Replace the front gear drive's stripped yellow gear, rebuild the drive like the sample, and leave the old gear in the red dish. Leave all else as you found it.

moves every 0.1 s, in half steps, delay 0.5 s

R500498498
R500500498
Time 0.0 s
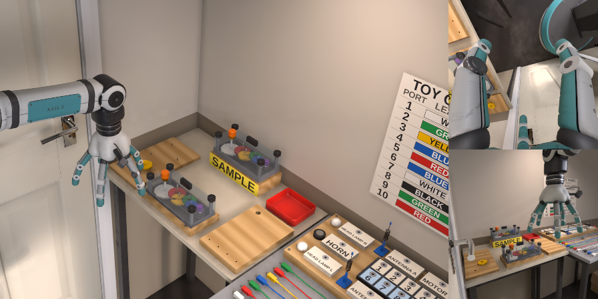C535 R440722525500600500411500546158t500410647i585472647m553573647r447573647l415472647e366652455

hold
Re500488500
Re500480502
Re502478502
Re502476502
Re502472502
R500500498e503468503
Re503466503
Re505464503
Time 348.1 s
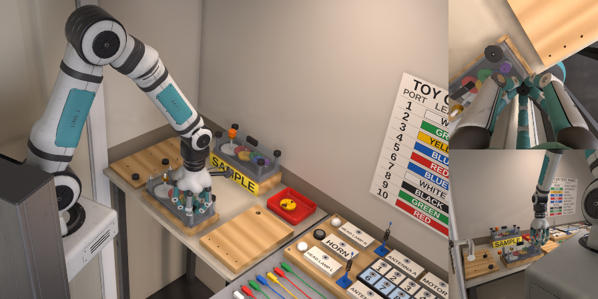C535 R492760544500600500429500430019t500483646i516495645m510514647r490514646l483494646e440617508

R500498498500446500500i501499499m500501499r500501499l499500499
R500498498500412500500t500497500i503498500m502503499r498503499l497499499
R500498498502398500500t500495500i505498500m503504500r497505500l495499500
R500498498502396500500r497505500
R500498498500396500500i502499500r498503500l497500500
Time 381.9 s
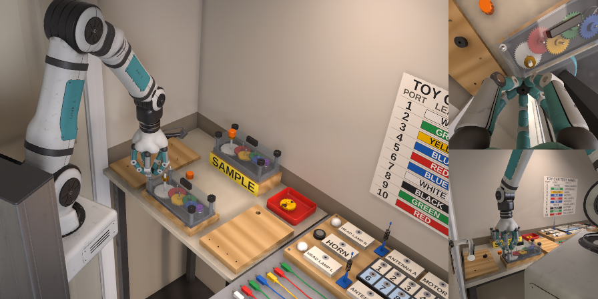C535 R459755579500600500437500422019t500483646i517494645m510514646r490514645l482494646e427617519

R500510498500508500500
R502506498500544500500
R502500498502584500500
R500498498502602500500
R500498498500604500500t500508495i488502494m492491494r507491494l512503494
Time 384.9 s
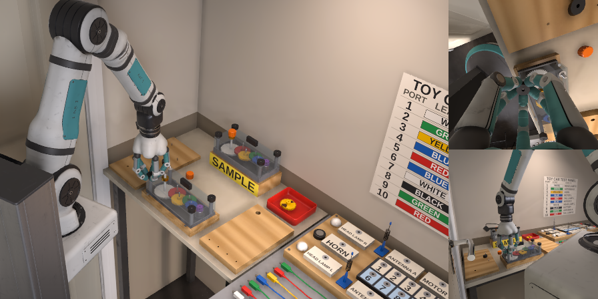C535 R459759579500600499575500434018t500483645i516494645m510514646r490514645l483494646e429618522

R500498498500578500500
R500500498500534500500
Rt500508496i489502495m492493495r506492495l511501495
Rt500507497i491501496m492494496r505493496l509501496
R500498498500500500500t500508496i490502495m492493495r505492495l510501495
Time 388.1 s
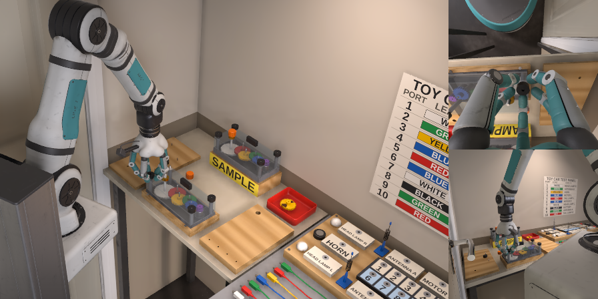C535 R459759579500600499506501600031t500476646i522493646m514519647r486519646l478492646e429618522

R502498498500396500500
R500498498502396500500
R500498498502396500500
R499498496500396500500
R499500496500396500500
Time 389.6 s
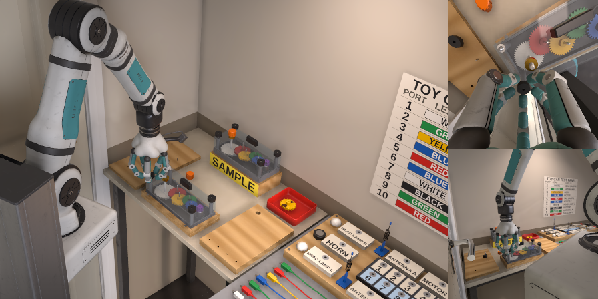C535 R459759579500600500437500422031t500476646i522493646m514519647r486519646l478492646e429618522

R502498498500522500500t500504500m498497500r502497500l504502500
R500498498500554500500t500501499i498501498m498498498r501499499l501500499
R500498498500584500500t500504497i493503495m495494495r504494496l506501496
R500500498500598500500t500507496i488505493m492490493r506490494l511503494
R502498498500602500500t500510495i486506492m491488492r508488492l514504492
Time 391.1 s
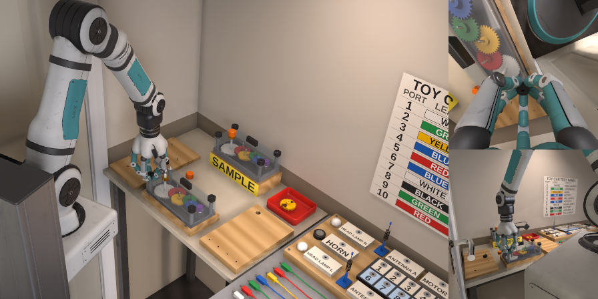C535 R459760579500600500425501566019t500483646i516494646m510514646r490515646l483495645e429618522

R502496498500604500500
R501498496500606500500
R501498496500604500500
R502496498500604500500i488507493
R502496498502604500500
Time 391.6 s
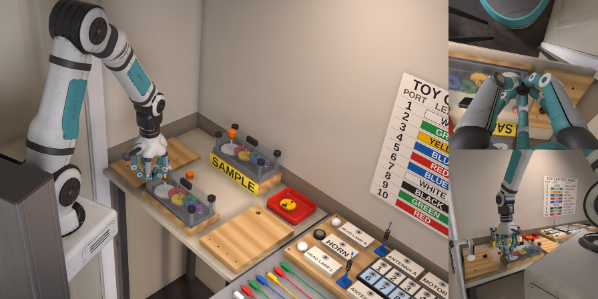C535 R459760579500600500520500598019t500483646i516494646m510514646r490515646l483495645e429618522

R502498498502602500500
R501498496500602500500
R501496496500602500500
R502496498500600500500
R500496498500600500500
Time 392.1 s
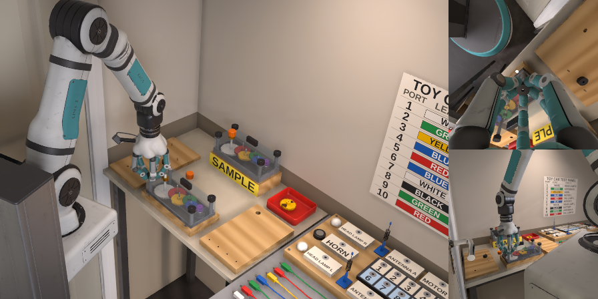C535 R459759579500600499593500536019t500482646i516494646m510514646r489515646l483495645e429618522

R500498498500602500500
R500498498502602500500
R500496498502600500500
R500496498500600500500
R502496498500600500500
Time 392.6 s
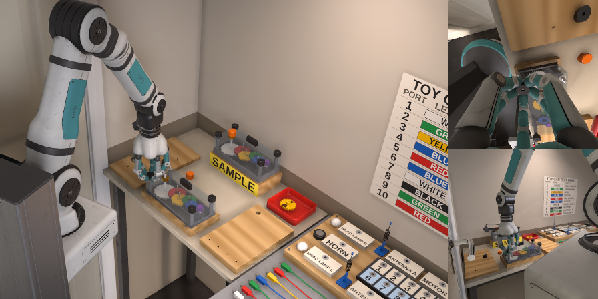C535 R459759579500600500587500452019t500482646i516494646m509514646r489515646l483494645e429618522

R502496498500584500500r507488492
R499496496500546500500
R500498498500514500500
Rt500506497i492505495m495492495r504491495l508502496
Rt500505497i493505496m495493496
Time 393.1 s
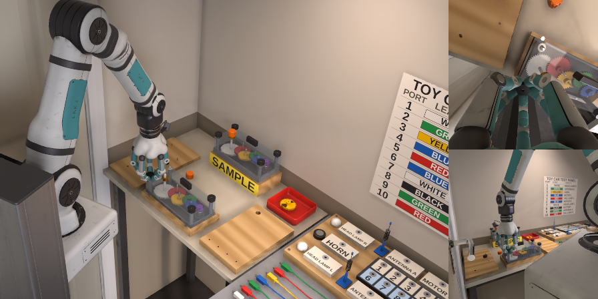C535 R459760579500600500510500400019t500482646i516495646m509514646r489515646l483494645e429618522

hold
Rt500504498i495503497m497496497r503495497l505501497
R500496498500498500500t500501500i499501500m499499500r501499500l501500500
R500496498500494500500t500499500i501500500m501500500r500501500l499500500
R500494498500492500500
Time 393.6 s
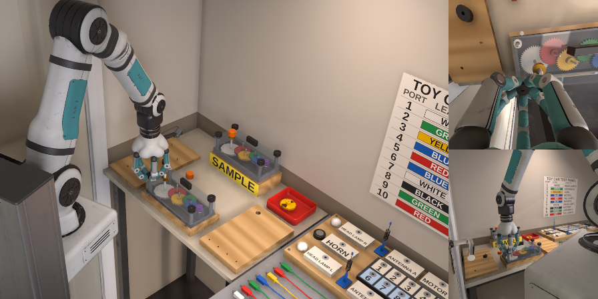C535 R459760579500600500470500404019t500482646i516495646m509514646r489515646l483494646e429618522

R500494498500476500500i501500499m500500499r500500499
R500496498500440500500t500499499m500501499r499501499l499500499
R500498498500410500500t500497500i503499500m502502500r498502500l497499500
R500498498500398502500t500497500i502499500m502502499
R499498496500396502500t500498500r499501500
R501498496500396500500i502499500m502502500
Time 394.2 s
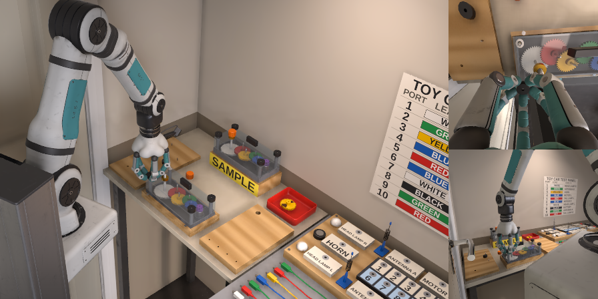C535 R459759579500600500476500403023t500480646i518494646m511515647r488516646l481494646e429618521

R502498498502396500500r500501501
R500498498500396500500t500499501i502499501l499500501
R500498498500396500500m501501501
R500498498500396500500r500501500
R502498498500396500500
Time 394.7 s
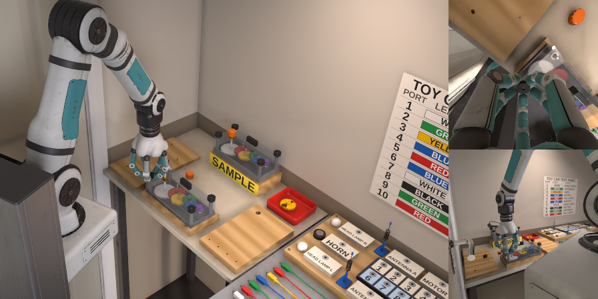C535 R459759579500600500567500426028t500477646i520493646m512518646r487518645l479493646e429618521

R502500498500396500500
R501500496500396500500
R499498496500396500500
R500498498500396500500
R500500498498398500500
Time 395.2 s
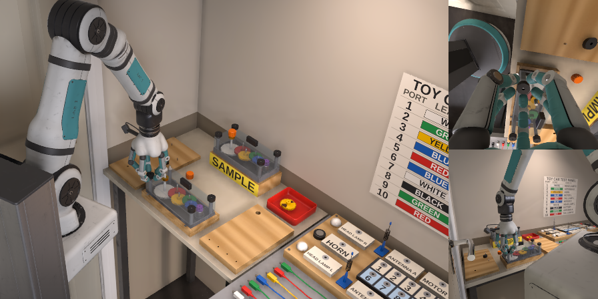C535 R459759579500600500599500517031t500476647i522492647m514519647r486519646l477493647e428618521

R502498498498398500500
R502498498500396500500
R502498498500396500500
R500498498500396500500
R500498498500396500500
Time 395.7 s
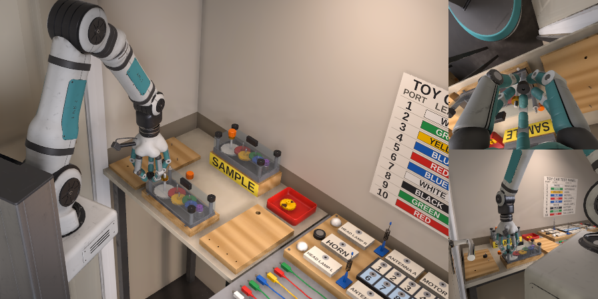C535 R459759579500600500540500592031t500476647i522492647m514519647r487519646l477493647e429618521

R500498498500396500500l499500500
R500498498500396500500
R502498498500396500500
R501498496500396500500
R499500496500396500500
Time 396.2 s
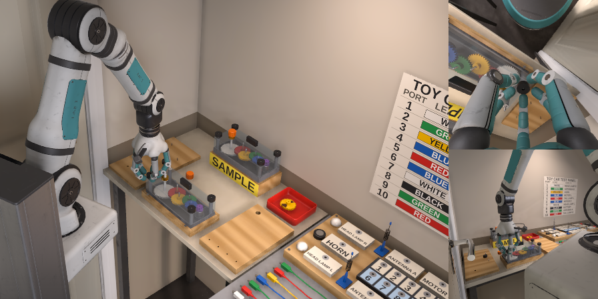C535 R459759579501600500453501588031t500476647i522492647m514519647r487519646l478493647e428618521

R500500498500396500500
R500498498500398500500
R502498498500398500500
R502500498500400500500
R502500498500436500500
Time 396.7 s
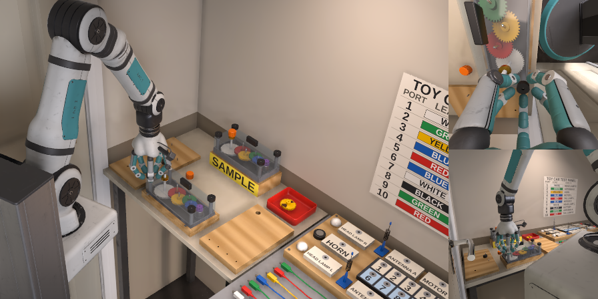C535 R459759579501600500400501509031t500476647i522492647m514519647r487519646l477493647e428618521

R500500498500478500500
R499498496
hold
hold
hold
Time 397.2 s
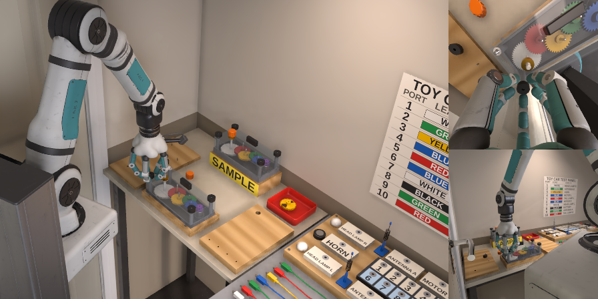C535 R459759579500600500434500425031t500476647i522492647m514519647r487519646l477493647e429618521

Rt500503500i497501500m498497500r501498501l503501500
R502500498500504502500t500505500i495502500m497496500r502496501l505502500
R502500498500506502500t500505500i495502500m497496500r503496500l505502500
R502498498500508500500t500505500i495502500m497495500r504495500l506502500
R500498498500514500500t500503499i495502498m497496498r503496498l505501498
R500500498502522500500t500506497i492503495m495493495r505493495l509502495
R502500498502552500500t500506496i491503494m494493494r505492494l510502494
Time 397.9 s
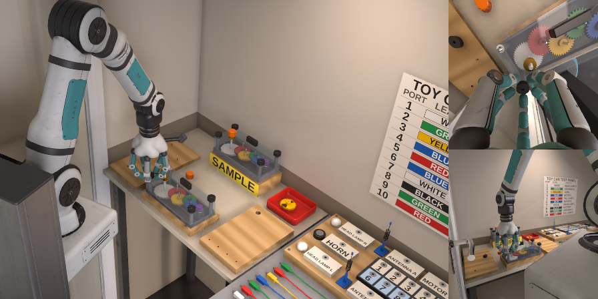C535 R459759579500600500437500423029t500478647i521493647m513518647r487519647l478493647e429618521

R502498498500584500500t500507496i491503494m493492494
R502498498500598500500t500507496i490503495r505491495l511503494
R500496498500602500500t500508496i489504494m492491494r506490494l512504493
R500496498500602500500t500509495i487504493m491489493r507488493l514504492
R502496498500600500500r507489493l513504492
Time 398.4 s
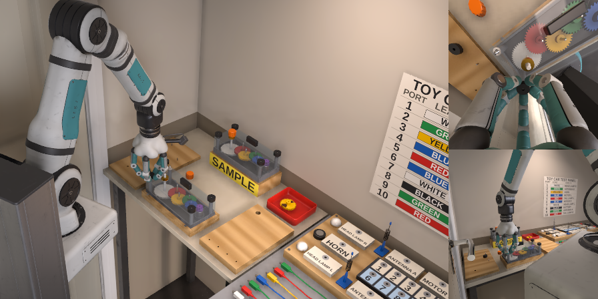C535 R459759579500600501424500435020t500482647i517495646m511514646r490515646l482495647e429618521

R502498498500600500500
R500498498500602500500
R500496498500602500500
R502496498500600500500
R502496498500600500500
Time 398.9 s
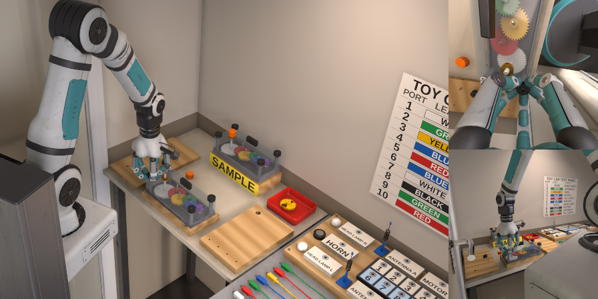C535 R459760579500600500403500522019t500483646i516495646m511514646r490514646l483494646e429618522

R500498498500602500500
R500498498500602500500
R502496498502600500500
R502496498502600500500
R499496496500602500500
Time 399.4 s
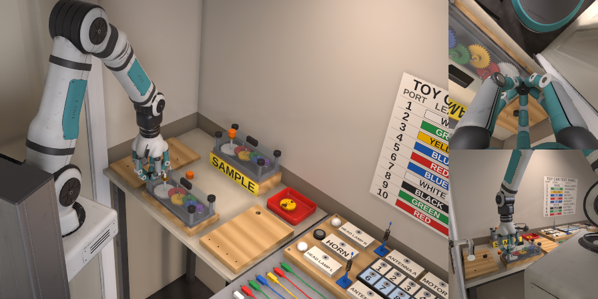C535 R459760579500600500454500589019t500483646i516495646m511514646r490514646l483494646e429618522

R500496498500602500500
R502496498500604500500
R502498498500606500500
R500498498500606500500
R500496498500606500500m490490492
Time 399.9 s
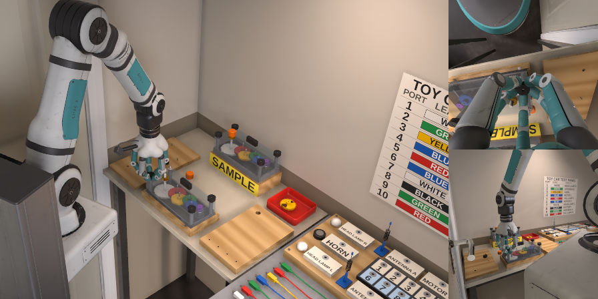C535 R459760579500600500547500588019t500483646i516495646m511514646r490514646l483494646e429618522

R502496498502606500500
R502496498502604500500
R499496496500604500500
R500498498500606500500
R500498498500604500500
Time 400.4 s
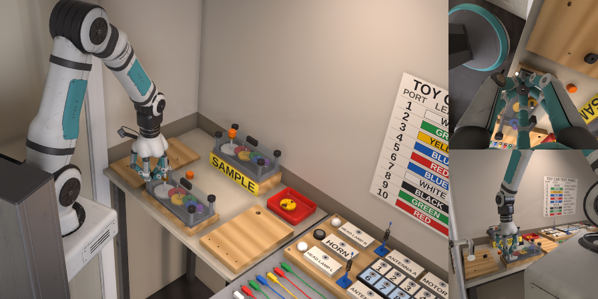C535 R459760579500600499600500498019t500483646i516495646m511514646r490514646l483494646e429619522

R500496498500602500500
R502496498500600500500
R502496498500600500500
R500496498500578500500
R500496498502538500500
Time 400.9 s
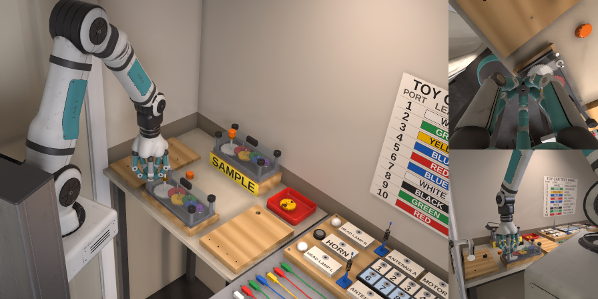C535 R459760579500600500560500420019t500483646i516495646m510514646r490514646l483494646e429618522

Rt500508496i490502495m492492494r505490494l510504494
R500498498500500500500t500506497i492501496m493493496r504492496l508504496
R500498498
R500496498500498500500t500503498i496501498m497497498r502496498l504502498
R500496498500496500500t500501500i500501500m500500499r501500500l501500500
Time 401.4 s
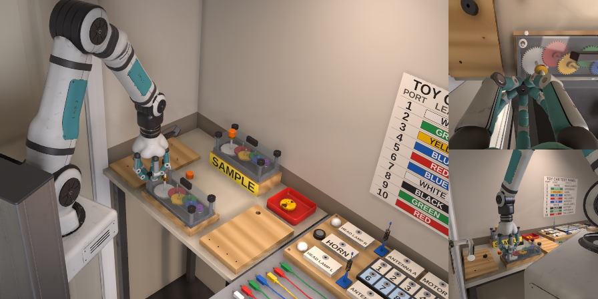C535 R459760579500600500475500403019t500483646i516495646m510514646r490514646l483494646e429618522

R500496498500494500500t500499500i501500500r500500499l500500499
R500494498500492500500m500500499r500500499
R499492496500470500500t500499499i500499499m500500499r500500499l499500499
R499494496500432500500i501499500m501501500r499501500
R500498498500406500500t500497500i503499499m502503500r498503500l497499500
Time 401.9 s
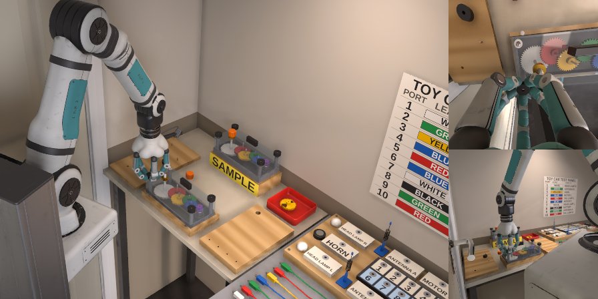C535 R459760579500600500471500404020t500482646i516495646m511515646r490514646l482495646e429618522

R500500498500398500500t500497500i502499499m502502500
R500500498500396500500l498499500
R502498498500396500500i502499500m501501500r499502500
R502498498500396500500t500499501i502499501m501501501r499501501l499500501
R502498498500396502500
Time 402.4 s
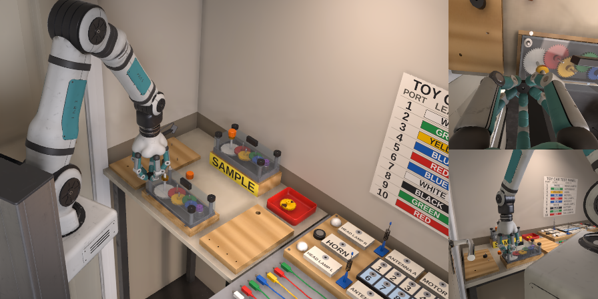C535 R459759579500600500499500400023t500480646i519494647m511516646r489515646l481494646e429618521

R500498498500396502500l499500501
R500498498500396500500
R500498498502396500500
R502498498500396500500
R501498496500396500500
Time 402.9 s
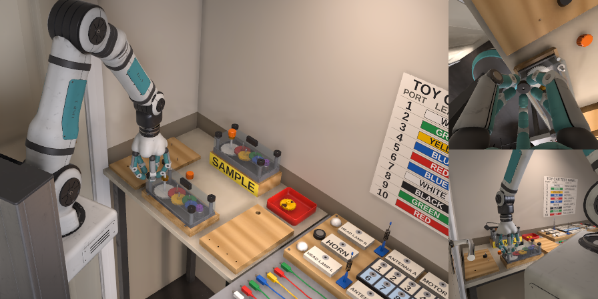C535 R459759579500600500588500453030t500477646i522493646m514519646r487519646l478493646e429618521

R499498496500396500500
R500498498500398500500r500501500
R502500498500398500500
R502500498500396500500
R500498498500396500500
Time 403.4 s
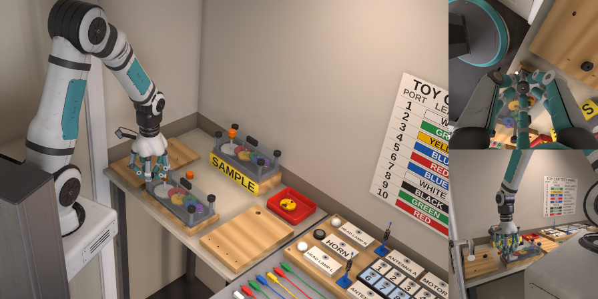C535 R459759579500600500587500549031t500476647i523493646m514519647r486519647l477493647e429618521

R500498498500396500500
R500498498500396500500
R502498498500396500500
R502498498500396500500
R499498496500396500500
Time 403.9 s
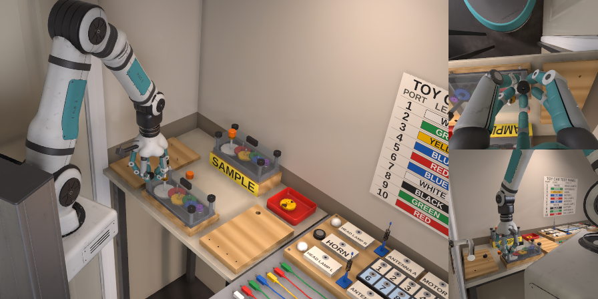C535 R459759579500600500517500599031t500476647i523493646m514519647r486520647l477493647e429618521

R499498496500396500500
R500498498500396500500
R502498498500398500500
R502498498500398500500
R502500498502396500500
